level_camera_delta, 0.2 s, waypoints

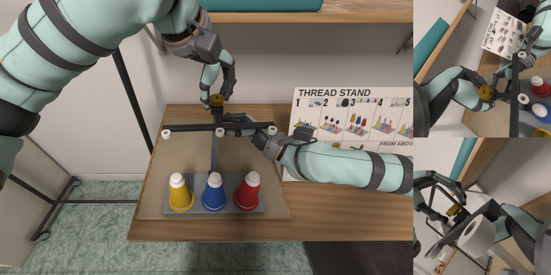R 25 240 278, -100 -5 -7, -7 0 100, 11, tips 13 26 105, 17 50 106, 4 51 105. L 18 171 276, -1 100 -1, -67 -1 -74, 35, tips 12 -15 105, 20 -63 106, 6 -63 106. Base. Head 0 31. Camera 1274, 0 71 71, 100 0 0

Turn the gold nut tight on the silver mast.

R500500500500500500489t502517495i500487495m499496498 L501499500501447499501t500501500i500500500m500500500 B500500500
